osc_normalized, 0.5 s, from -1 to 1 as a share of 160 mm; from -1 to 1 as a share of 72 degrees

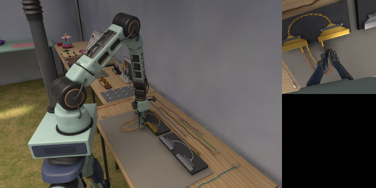R 327 300 49, 0 0 -100, 39 -92 0, 8. Base. Camera 254 -689 791, 7 88 -47, 100 -8 -1

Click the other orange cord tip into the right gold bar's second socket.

[0.162, 0.022, -0.034, 0.000, 0.000, 0.000, 1.00, 0.000, 0.000, 0.000]
